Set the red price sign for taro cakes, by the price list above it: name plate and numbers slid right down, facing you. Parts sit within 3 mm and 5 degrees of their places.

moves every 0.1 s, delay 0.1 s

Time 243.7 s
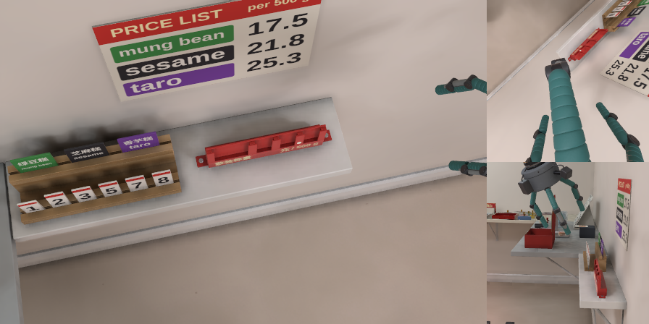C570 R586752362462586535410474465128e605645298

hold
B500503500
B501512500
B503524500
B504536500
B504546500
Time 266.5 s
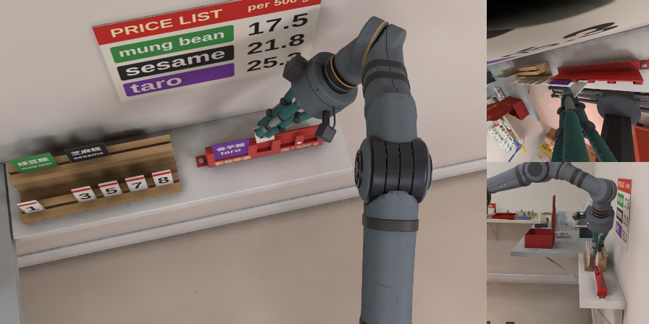C570 R507788375443582488558550564008e546713327

R500502502
R499503500
R499503500
R498502500500500501500
R500504500499500504500
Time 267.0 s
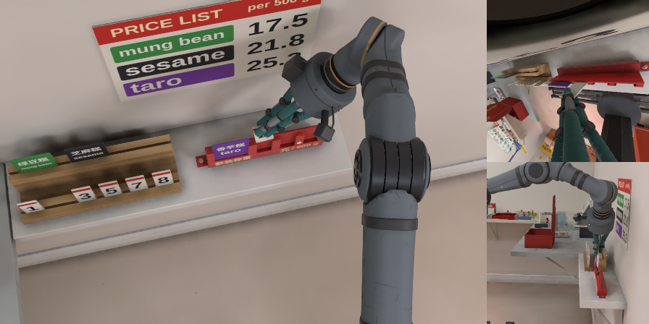C570 R506789375443581488558550564008e546714327

R503507500499500506500
R504510500499500507500
R504512500499500506500
R502514500
R501515500
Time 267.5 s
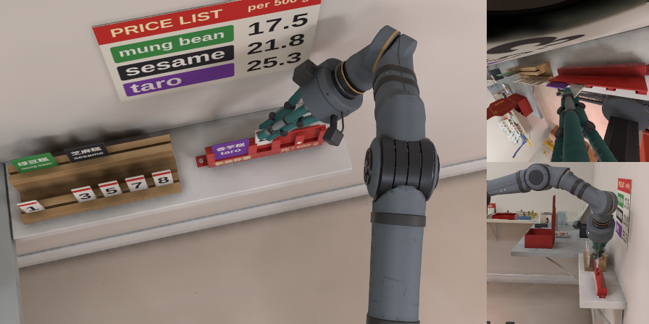C570 R508794375435575487553557563008e551719330

R500515500
R501513500
R501510500
R501507500
R500503500
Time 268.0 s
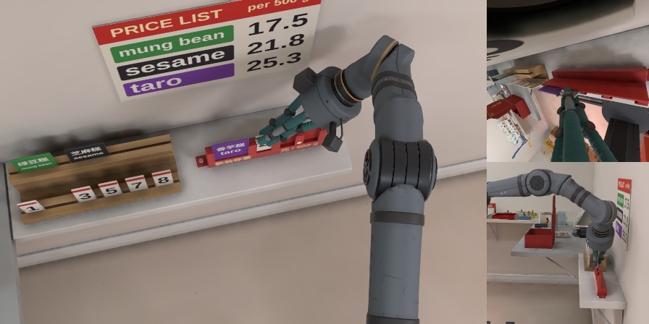C570 R508801375435575487553557563008e552724331

hold
hold
R500500500500500500521
hold
hold
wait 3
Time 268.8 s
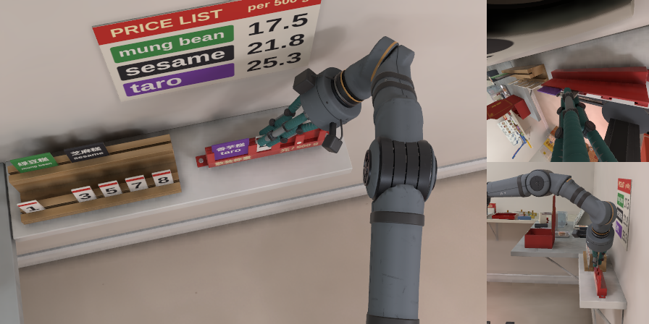C570 R508801375435575487553557563015e552724331

hold
hold
R500496500
R500488499
R497480497
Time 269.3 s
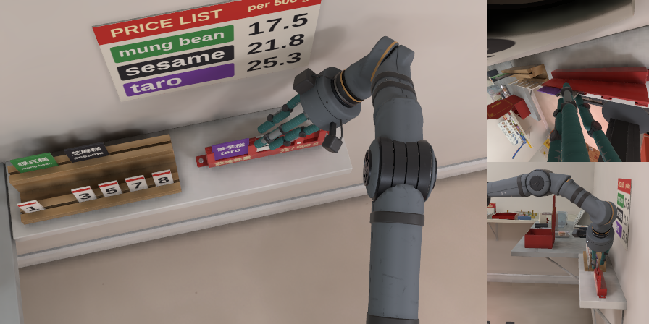C570 R508801375435575487553557563029e551724331

R491474495e490482492
R479477491
R463487486500499499500
R453496483500499498500
R449499482501500498500
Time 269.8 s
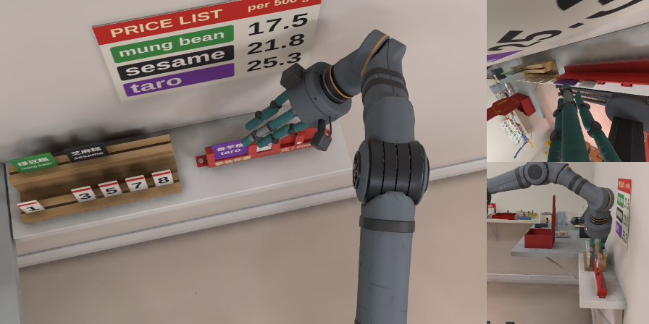C570 R496790370436576487553556564029e540712325

R449500482501500498500
R448500482501500498500
R448501483501500498500
R448502483501500498500
R449504483
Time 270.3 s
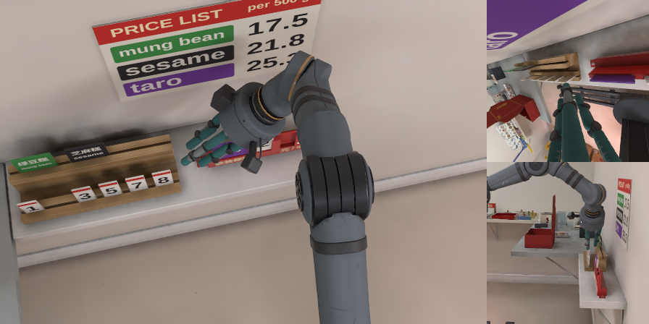C570 R471790362438578488555553564029e524707318

R449507484501500499500
R454509488
R461510491
R471508494
R480506496
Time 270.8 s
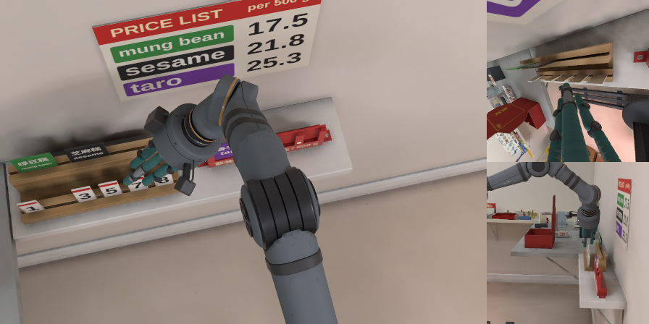C570 R444795353440579489556552565029e505710312

R489503498
hold
hold
hold
hold
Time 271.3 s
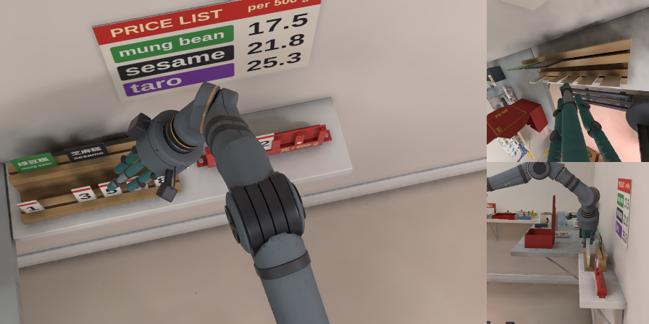C570 R440796352439579489556552565029e503711312

R495504500
R491509500
R488513500
R487515500
R489515500
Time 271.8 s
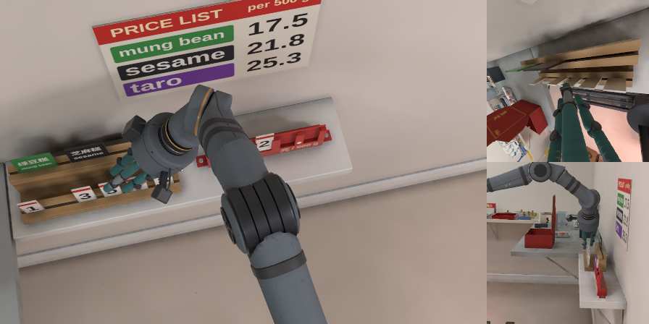C570 R437799352440579489556552565029e501714312

R492515500
R495513500501500500500
R496510499
R498505499
hold
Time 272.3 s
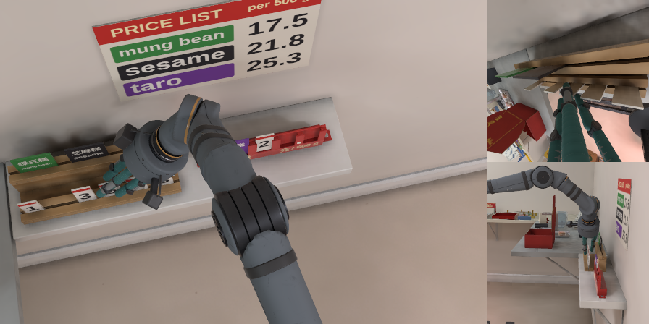C570 R433807352440579489556551565029e498720313

hold
hold
R500500500500500500471
hold
hold
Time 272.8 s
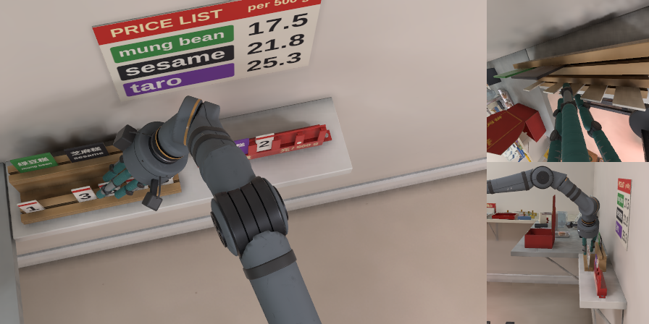C570 R432807352440579489556551565025e498720313

hold
hold
R500499500
R500493499
R501485499
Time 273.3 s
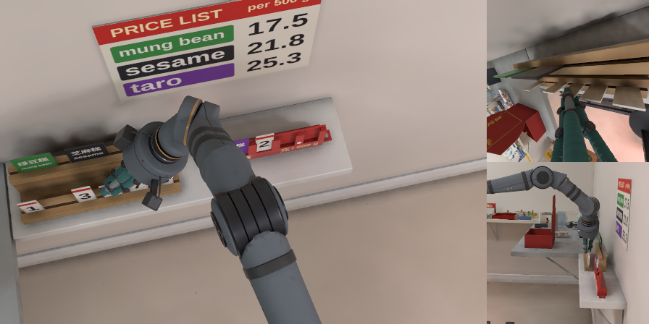C570 R433806352440579489556551565009e498719313

R502477497
R505472496
R512468495
R522468496
R535476502499499499500e520481496
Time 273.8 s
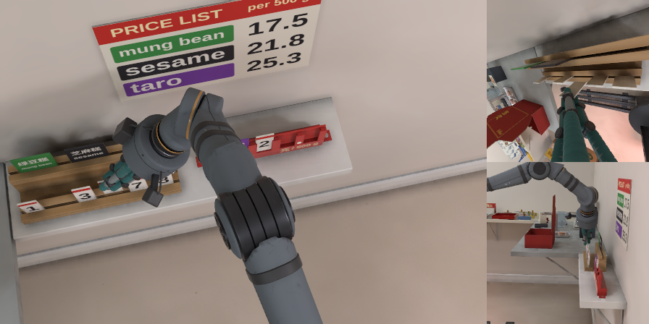C570 R436792350439579490556551566008e502706309

R546487509499499498500
R551495513498499497500
R552497515
R552498515499500498500
R552498514500500497500
